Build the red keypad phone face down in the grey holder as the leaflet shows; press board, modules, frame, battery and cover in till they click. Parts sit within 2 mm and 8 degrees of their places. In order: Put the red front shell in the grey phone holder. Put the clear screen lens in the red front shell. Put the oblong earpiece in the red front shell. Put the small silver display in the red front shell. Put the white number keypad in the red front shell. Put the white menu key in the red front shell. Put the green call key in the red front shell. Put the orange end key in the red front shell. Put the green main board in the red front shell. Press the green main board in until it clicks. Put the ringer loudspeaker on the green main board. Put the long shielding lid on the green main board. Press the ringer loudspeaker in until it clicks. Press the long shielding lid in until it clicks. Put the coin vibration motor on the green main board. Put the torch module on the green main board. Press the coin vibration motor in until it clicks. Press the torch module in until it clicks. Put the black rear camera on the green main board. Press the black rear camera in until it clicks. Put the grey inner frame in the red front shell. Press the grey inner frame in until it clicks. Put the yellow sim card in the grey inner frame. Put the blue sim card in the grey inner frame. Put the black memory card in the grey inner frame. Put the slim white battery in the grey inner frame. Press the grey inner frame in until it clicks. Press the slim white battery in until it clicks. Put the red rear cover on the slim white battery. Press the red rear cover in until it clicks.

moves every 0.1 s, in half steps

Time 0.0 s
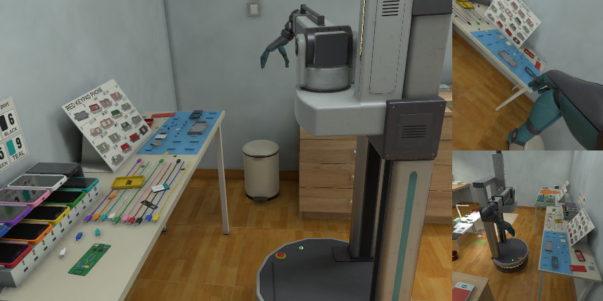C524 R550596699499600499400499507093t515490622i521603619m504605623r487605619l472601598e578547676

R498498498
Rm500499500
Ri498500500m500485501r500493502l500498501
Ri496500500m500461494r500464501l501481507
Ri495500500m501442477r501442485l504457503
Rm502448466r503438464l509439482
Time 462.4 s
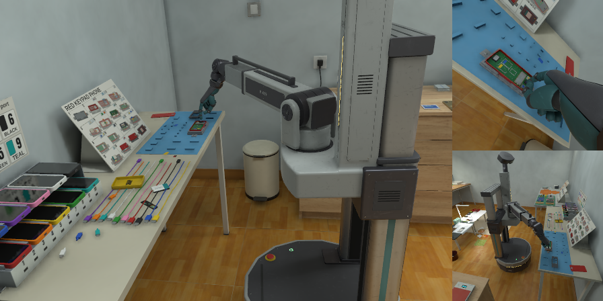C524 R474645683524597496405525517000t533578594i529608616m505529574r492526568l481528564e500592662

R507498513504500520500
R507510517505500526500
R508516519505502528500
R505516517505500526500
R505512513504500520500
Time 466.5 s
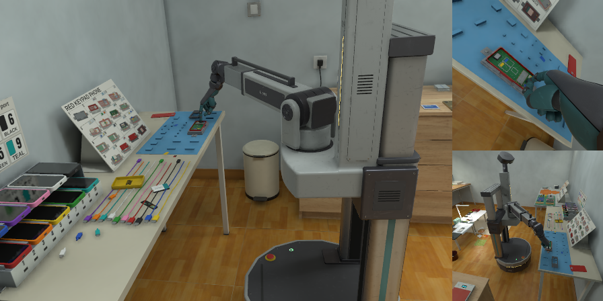C524 R474647682527596495405528517000t533578594i529610616m505529574r492526568l481528564e500593662

R498504498
R498506500
R500510500
R500512500i500501499
R502516498
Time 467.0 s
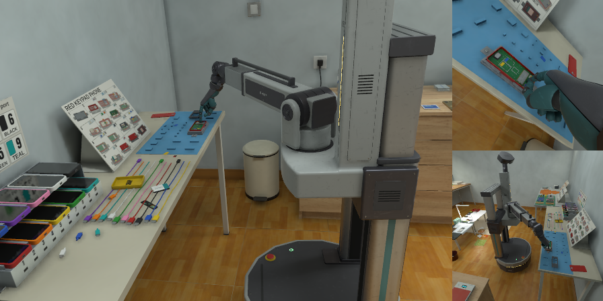C524 R474648682526596496405526517000t533578594i529611615m505529574r492526568l481528564e500594662

R502520498i500499500
R502520500499500496500
R502520500i500498501
R502522500i500498501
R502522500
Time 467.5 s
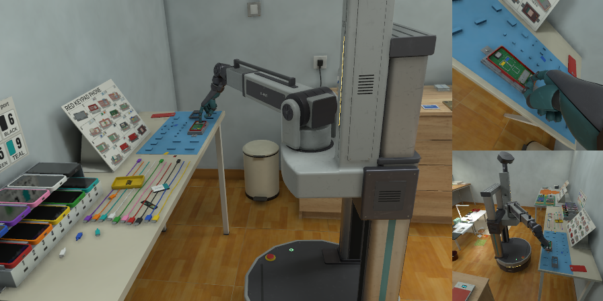C524 R474650682523597495404523517000t533578594i529614614m505529574r492526568l481528564e502596662

hold
R500522500
Ri500496502
Ri500495503
Ri500496503
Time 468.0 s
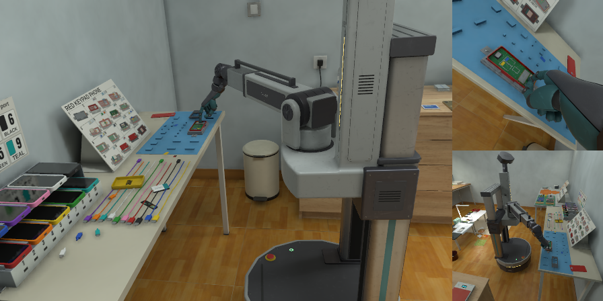C524 R474650682522598495404522517000t533578594i529613614m505529574r492526568l481528564e502597662

Ri499494503
R500514500i499492504
R498506500i499494503
R496498501i499492503
R496492501i499492503
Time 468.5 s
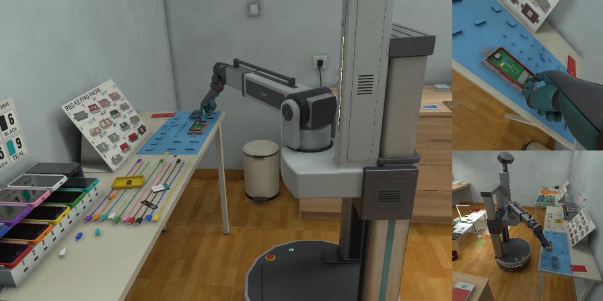C524 R474649682524597495405525517000t533578594i529610616m505529574r492526568l481528564e501595662

R498486500i499492503
R500482500i499495502
R501482504500500502500i500502499
R501486508502500510500i501506498
R505498513503500518500i501506498
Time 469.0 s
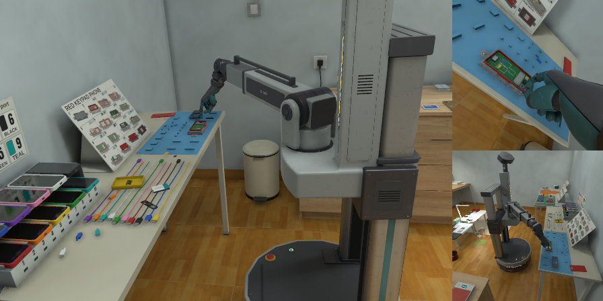C524 R474645683521598496404521517000t533578594i529608617m505529574r492526568l481528564e502592662

R507510517505500526500
R508516519505500528500i500502499
R505516517505500526500i500502499
R505514513504500522500
R501510508503500514500i500500499
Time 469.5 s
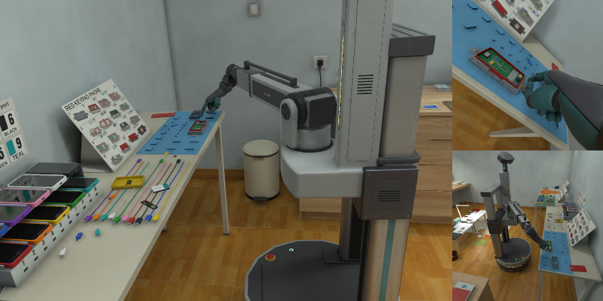C524 R475649688498600500402498517000t533578594i529612615m505529574r492526568l481528564e513599664

R501504504i500499500
R498502500500500502500
R498500500
hold
hold
Rt500493508i498499501m500500501
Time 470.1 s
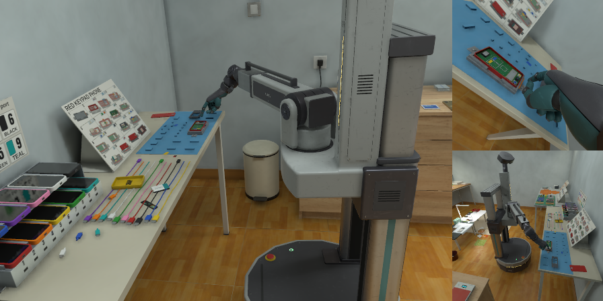C524 R475649689497600500402497517000t533578594i529611615m505529574r492526568l481528564e515600664

Rt496470523i493497502m500502504r499501502
Rt492444529i490494503m501503507r499502504l501501502
Rt487427521i491494502m501506510r499504508l501502504
Rt486437507i493495501m501504508
Rt489461498m500504506l501501502
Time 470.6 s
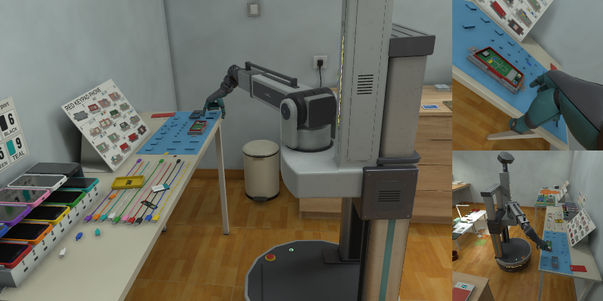C524 R475649689497600500402497517054t519500624i517604618m507534584r491530576l481530568e515600664

Rl501501501
Rm500502502r500501501l501501501
Rt499498500r500501501
R494498503t499503500i499489501r500501501l500502502
R484488521t500507500i499482495
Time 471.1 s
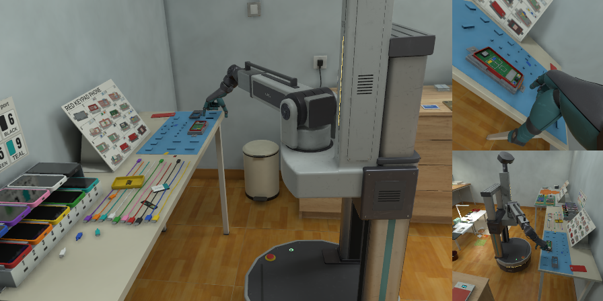C524 R475648689497600500402497517060t515492622i515597619m506536587r491531578l482532570e515600665

R470482544t500511500
R454490566500500498500t500511500i500491494
R444498580501500496500t500510495i501494493
R443500586t500511488i501496494
R443498584502502498500t500510487
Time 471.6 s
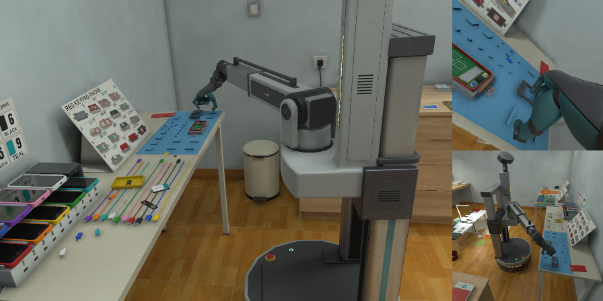C524 R462646710499600500402499517034t515510615i516581609m506536587r491531578l481532570e502597684

R442500582t500503495i500499498
R449502573t500503495
R465512551500500500500t500501499i500500501
R481516528t500502497i500500499
R492510510i500500499
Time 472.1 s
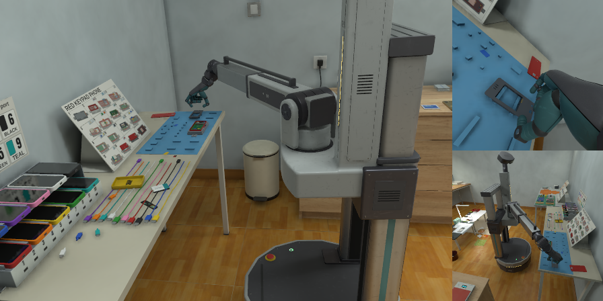C524 R452649724500600499402500518030t515514608i516581608m506536587r491531578l481532570e491599701

R498502500
hold
Ri500500501
R497504496
R493514485502500498500
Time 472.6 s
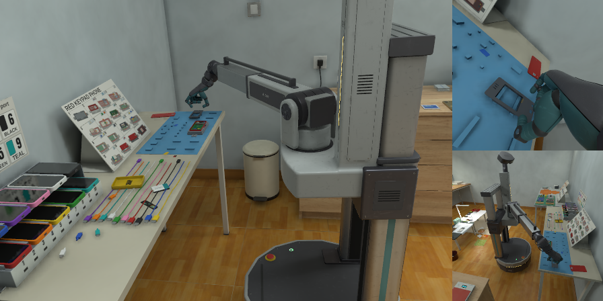C524 R452650724500600500402500518030t515514608i516581608m506536587r491531578l481532570e491600700

R490524478501502496500
R490526478
R491522483
R494520491
R497514496
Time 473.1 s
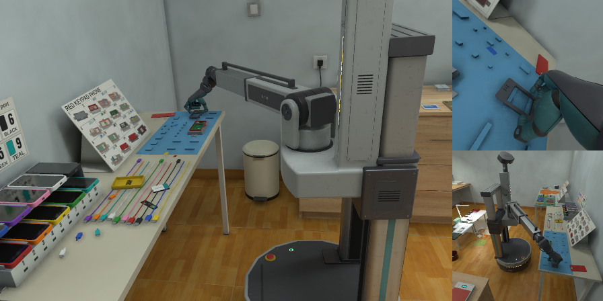C524 R450656719501600500402501519030t515514608i516581608m506536587r491531578l481532570e489605696

R500508498
hold
hold
Rt501503499i501498497
Rt501505498i501495497
Rt501505498
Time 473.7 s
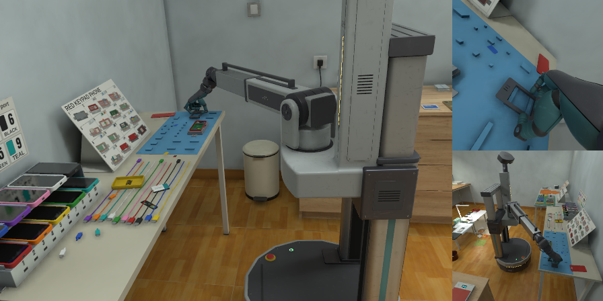C524 R450657719501600500402501519025t516517606i516578605m506536587r491531578l481532570e489606696

Rt500505498i500496499
Rt500499500i501495500
R498500500t500501500i500499500
Rt500503499i500496499m500499498r500500498l501500499
Rt500507498i500495498m500498496r500499496l502499496
